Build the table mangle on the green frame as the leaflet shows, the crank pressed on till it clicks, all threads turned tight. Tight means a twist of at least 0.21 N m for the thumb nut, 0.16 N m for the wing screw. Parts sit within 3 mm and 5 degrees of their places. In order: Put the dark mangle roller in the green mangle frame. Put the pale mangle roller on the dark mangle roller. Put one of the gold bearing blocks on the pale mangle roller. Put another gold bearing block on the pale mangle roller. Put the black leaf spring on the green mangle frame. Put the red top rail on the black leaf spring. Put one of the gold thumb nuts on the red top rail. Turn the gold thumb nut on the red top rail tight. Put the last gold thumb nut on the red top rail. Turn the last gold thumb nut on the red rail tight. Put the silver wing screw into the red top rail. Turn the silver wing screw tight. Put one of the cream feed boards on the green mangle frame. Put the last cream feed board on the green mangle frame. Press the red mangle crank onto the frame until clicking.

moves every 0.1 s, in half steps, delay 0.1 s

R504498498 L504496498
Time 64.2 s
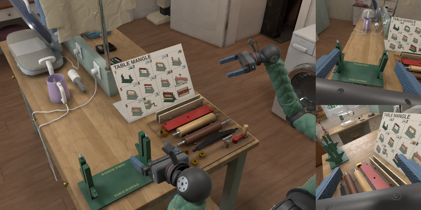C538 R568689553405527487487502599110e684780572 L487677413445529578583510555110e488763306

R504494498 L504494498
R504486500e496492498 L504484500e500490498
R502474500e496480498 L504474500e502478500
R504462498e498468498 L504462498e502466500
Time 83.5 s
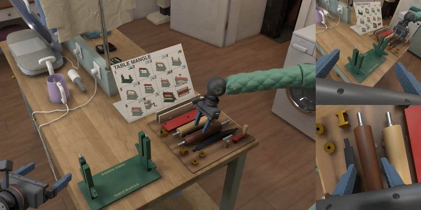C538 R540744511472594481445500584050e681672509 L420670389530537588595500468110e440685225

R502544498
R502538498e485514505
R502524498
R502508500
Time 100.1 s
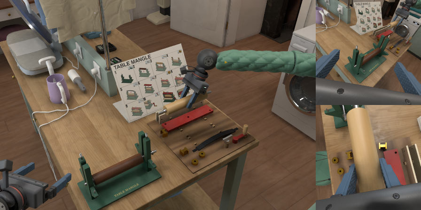C538 R519709511459587473445500584043e669664512 L420671389530537588595500468110e440686225

R419474420e409484509
R421474424e409482505
R417474422e403482503
R419476424e401486500
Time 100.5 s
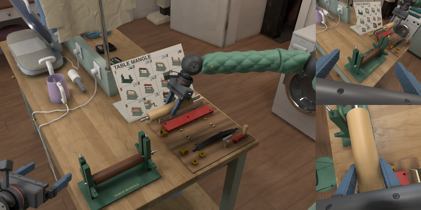C538 R502705495458587473445500584043e652659513 L420670389530537588595500468110e440686225

R419476422e400484496
R421476424e402484492
R421474424e399484488
R417474422e393482484
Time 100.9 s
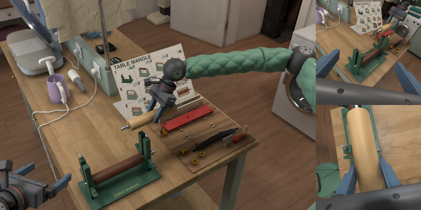C538 R485701478459587473445500584043e633655512 L420671389530537588595500468110e440686225

R419476422e395484480
R419476422500500502500e396486476
R421478426e396488472
R425486428e397490468
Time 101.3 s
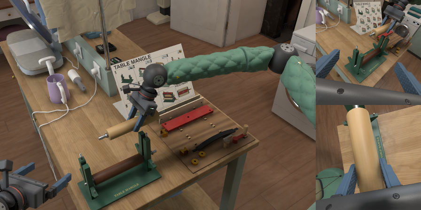C538 R467697462458587473445500584043e613650507 L420671389530537588595500468110e440685225

R441516444
R462548460
R482570480
R499572494
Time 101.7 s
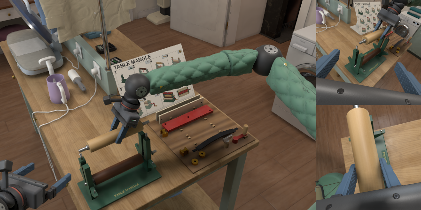C538 R453701449458587473445500584043e598649502 L420670389530537588595500468110e440685225

R506542501
R506512501
hold
hold
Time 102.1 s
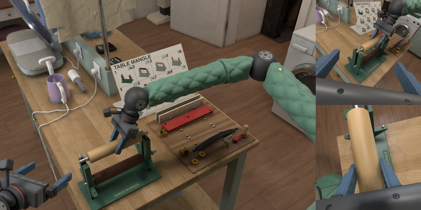C538 R452712449458587473445500584043e596655503 L420670390530537588595500468110e440685225

R502504498
R502516500
R502530500
R504542500500500500500e480524496
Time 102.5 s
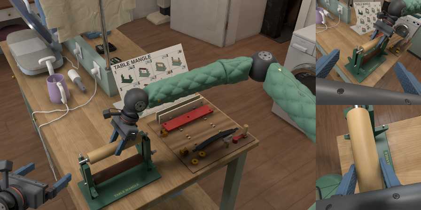C538 R452713448458587473445500584043e596656503 L420670389530537588595500468110e440685225

R504560498
R504568498
R504560498
R504542498
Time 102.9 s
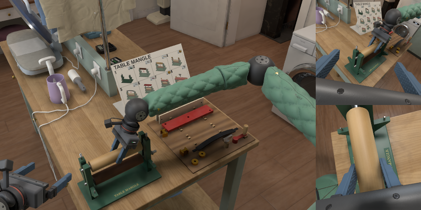C538 R452726449458587473445500584044e595661503 L420670389530537588595500468110e440685225

R504518498
hold
R504496498
hold
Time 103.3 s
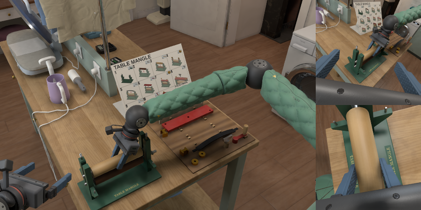C538 R452732448458587473445500584043e594664503 L420670389530537588595500468110e440686225

R504498498500500500510
R504498498500500500508
hold
hold
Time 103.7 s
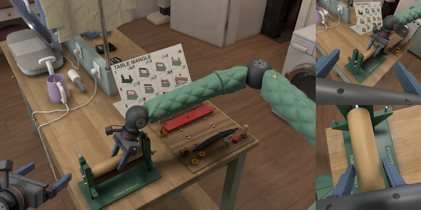C538 R452732448459587474445500584053e594664503 L420670389530537588595500468110e440685225

R502490500
R502450500
R504406500
R504380498e495450491
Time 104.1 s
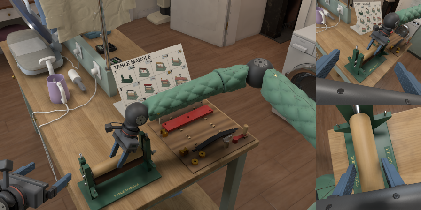C538 R452726449458587473445500584051e594663503 L420671390530537588595500468110e440685225

R506380501500500500495e493448489
R516388518500502496500e503448492
R532408541503504492500
R552448567507504487500
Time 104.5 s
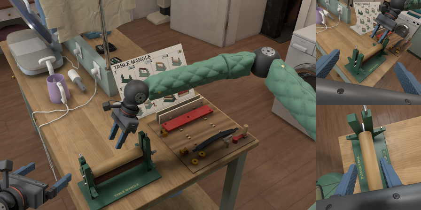C538 R454703451460588474446500584046e597651502 L420670389530537588595500468110e440685225

R568488587510506483500
R575512596510508481500
R575518598510508481500e535496509
R573520596510508479500e530490505
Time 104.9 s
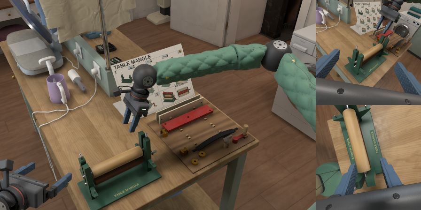C538 R467701469469593482450501587046e607645505 L420670390530537588595500468110e440685225

R573520596510508479500
R573518594510508481500
R575518594510508481500
R577520598510508479500e522498504
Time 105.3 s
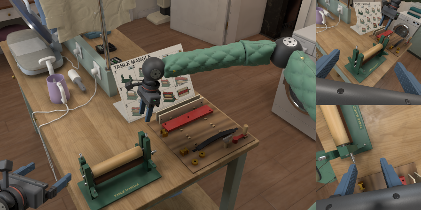C538 R481705489482598490455501590046e617643507 L420670389530537588595500468110e440686225

R573522596510506479500e514496501
R568530589510506481500
R559544576510506485500
R541562550507504489500
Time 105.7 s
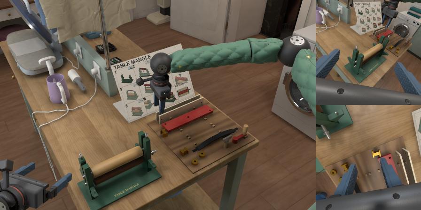C538 R495712509496600497460501592046e624642508 L420670389530537588595500468110e440686225

R527576531505504492500
R513584513
R506582505e475542506
R504582498e478538504
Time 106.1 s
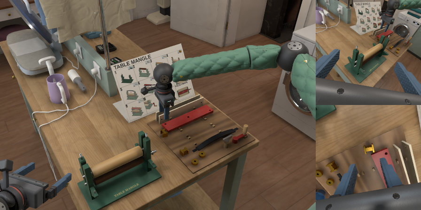C538 R499728515500600500462500593046e625649510 L420670389530537588595500468110e440686225

R502574496
R504544498
R504516500
hold
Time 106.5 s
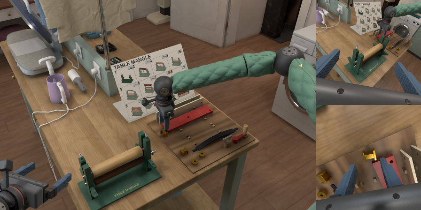C538 R500741515500600500462500593046e623655511 L420670389530537588595500468110e440686225

R502496498
hold
hold
hold
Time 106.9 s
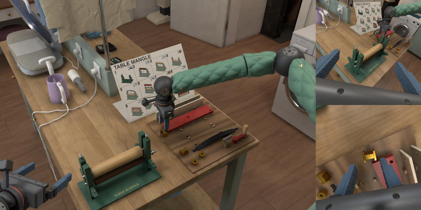C538 R499741515500600500462500593046e623655511 L420670389530537588595500468110e440686225

R502498500
hold
R502496500
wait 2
R502524502
R502548502500502500500
R504558502
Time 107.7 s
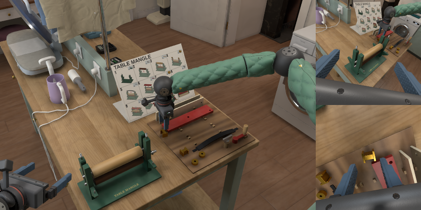C538 R499743515500600500462500593046e623656511 L420670389530537588595500468110e440686225

R502548500
R502530498
R502512498
hold
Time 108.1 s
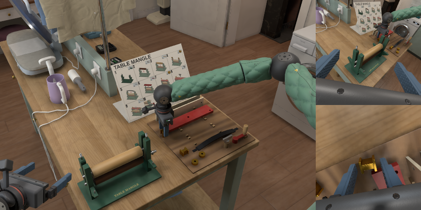C538 R499753515500600500463500593046e621662511 L420670390530537588595500468110e440686225

R504498498500502500460
R504498498500502500460
R502498500500500500460
R502496500500500502460
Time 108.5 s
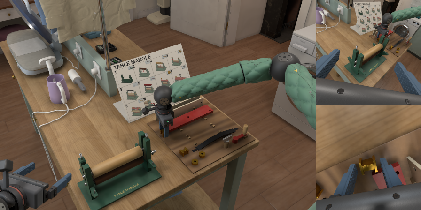C538 R499754515500600500464500593043e621662511 L420670389530537588595500468110e440686225

R502496500500500502490
R504496498500500500490
R504494498500500500490
R502486498
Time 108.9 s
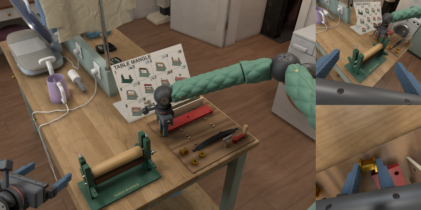C538 R499754515500600500464500593031e621662511 L420670389530537588595500468110e440686225

R502476500
R502458500
R504444500e490474495
R504436498e490472495
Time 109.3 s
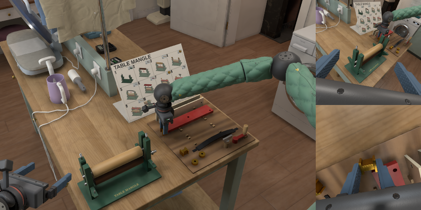C538 R499749515500600500464500593031e622660511 L420670389530537588595500468110e440686225

R504440498
R502460500
hold
hold
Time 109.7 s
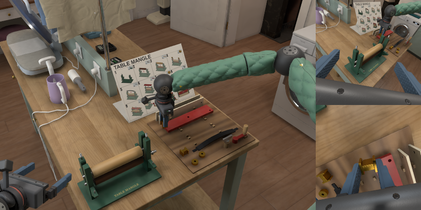C538 R499738515500600500464500593031e624654510 L420670389530537588595500468110e440685225

hold
hold
hold
hold
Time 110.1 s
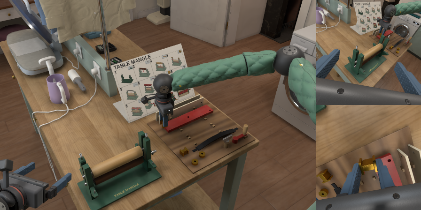C538 R499739516500600500464500593031e623654510 L420670390530537588595500468110e440685225

R506496499
hold
hold
hold
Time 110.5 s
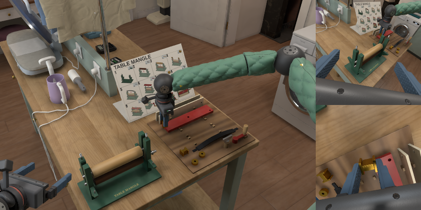C538 R499739515500600500464500593031e624654511 L420670389530537588595500468110e440685225

R502450498
R500404496
R493380489502504500500
R484394476500510500500e469454485
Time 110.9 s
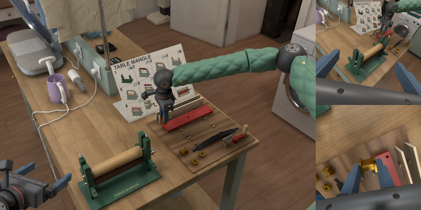C538 R499729515500600500464500593031e625650510 L420670390530537588595500468110e440685225

R462416454500522500500e448458481
R444442436500530500500e430470479
R433464423500536500500e416478476
R433474421500538500500e414482474
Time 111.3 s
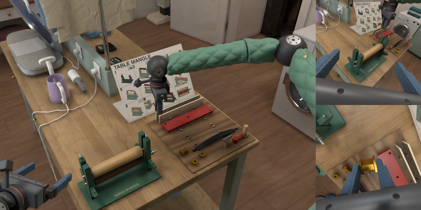C538 R492712506500600500477500597031e618640506 L420670389530537588595500468110e440685225

R434478419500538500500e412484471
R432476417500538500500e411484467
R432478417500538502500e409484463
R433480421500538502500
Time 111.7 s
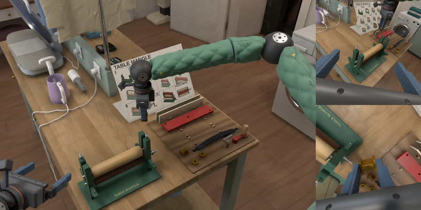C538 R477708490500600500505500600031e603635500 L420670390530537588595500468110e440685225

R432478419500540500500
R432478419500540500500
R433478421500538502500
R434478419500538502500
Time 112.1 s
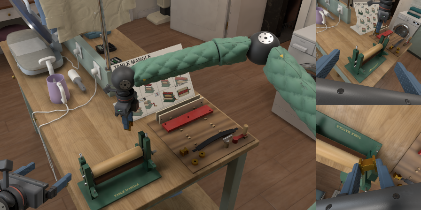C538 R462704473500600500532500595031e587630492 L420670389530537588595500468110e440685225

R433478421500538500500
R433478421500538500500e408492435
R432480419500538500500
R432478419500538502500
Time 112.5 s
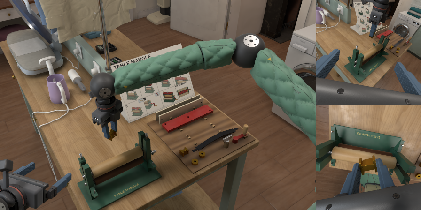C538 R448700456500600500557500582031e572627481 L420670389530537588595500468110e440685225

R433480421500536502500
R437484424500536502500
R446502434500532500500
R460520452502524500500
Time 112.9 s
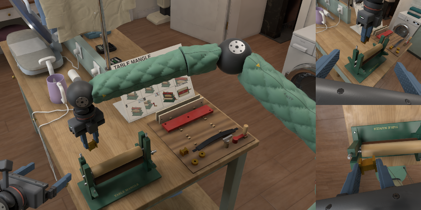C538 R433697439500600500577500564031e557625467 L420670389530537588595500468110e440685225

R480536474
R495542489500504502500
R504528500
hold
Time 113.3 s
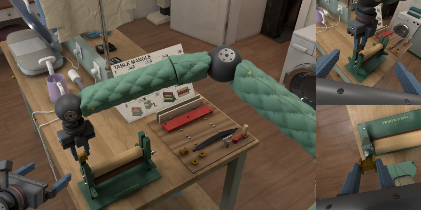C538 R427704432500600500584500555031e551628462 L420670389530537588595500468110e440685226

hold
hold
R502504498
R502512502
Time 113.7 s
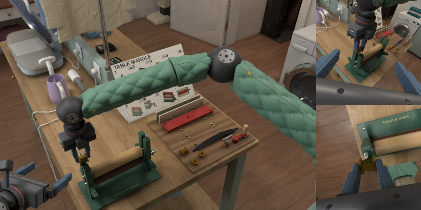C538 R427706432500600500584500555031e550629462 L420670389530537588595500468110e440685225

R504524502
R504532500
R504550498
R504562498
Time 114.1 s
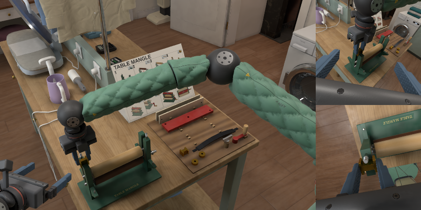C538 R427711433500600500584500555031e550631463 L420670389530537588595500468110e440685225

R504552498
R504536498e477530490
R504514498
R504500498
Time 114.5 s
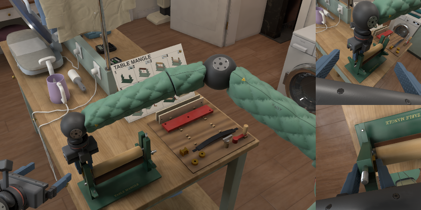C538 R427722433500600500584500555031e548636464 L420670389530537588595500468110e440685225

hold
hold
R504496498500500500510
R504496498500500500508
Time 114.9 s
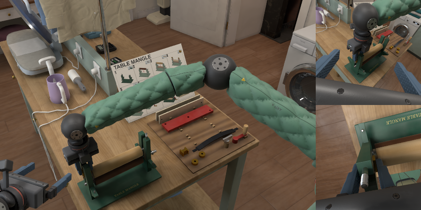C538 R427723432500600500584500555031e548636464 L420670389530537588595500468110e440685225

hold
hold
R504490500
R504452500
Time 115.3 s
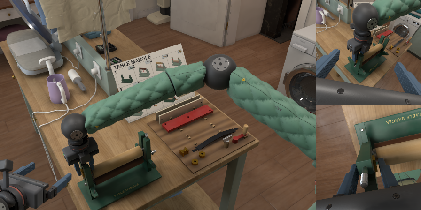C538 R427723432500600500584500555039e548636464 L420670389530537588595500468110e440685225

R508410503500500500507
R527394513502500502500
R552408525506500503500
R577442540508500505500
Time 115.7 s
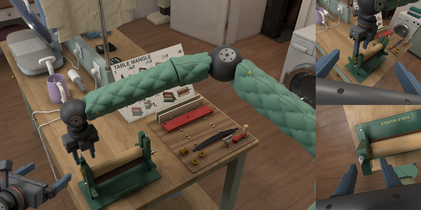C538 R430707434499600501584500554046e552629464 L420670389530537588595500468110e440685225

R592470549510500505500
R599490554509500507500
R599494552511500507500e577468540
R599492554511500507500e577468536
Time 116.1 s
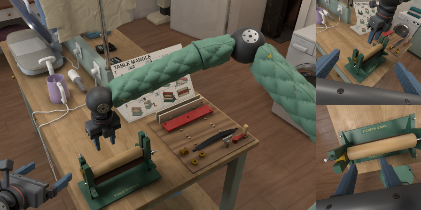C538 R449701445494599508584501555046e569618474 L420670390530537588595500468110e440685225

R601492552512500505500e581472534
R601492552510500505500e581480534
R603494554512498505500
R601492554511498507500
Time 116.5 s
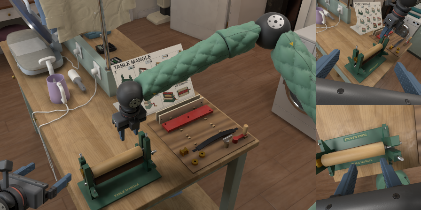C538 R469700456489598516584500555046e590610482 L420670389530537588595500468110e440685225

R601494554511500507500
R601494554511500507500
R603492554512500505500e591488519
R603492552510500505500e593490515
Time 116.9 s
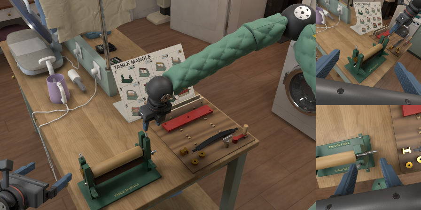C538 R490699468483596524583501556046e612605489 L420670389530537588595500468110e440685225

R601492552509500507500e595496515
R601496552511500507500e597506515
R595502551512500505500e589512515
R584526544510500505500e571522517
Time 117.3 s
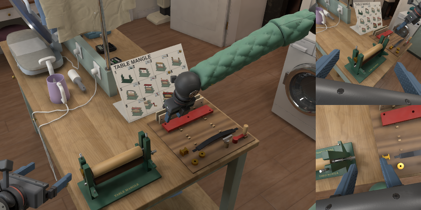C538 R510699479479593531583500556046e635603492 L420670389530537588595500468110e440685225

R565550534508500505500e542528518
R536570518e502534520
R515578508e478538522
R504580500e464540523
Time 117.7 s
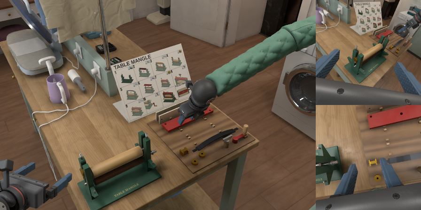C538 R521710486476591535583500556046e647608496 L420670389530537588595500468110e440685225

R504582498e469564533
R504578498e478584540
R506578501
R504580500
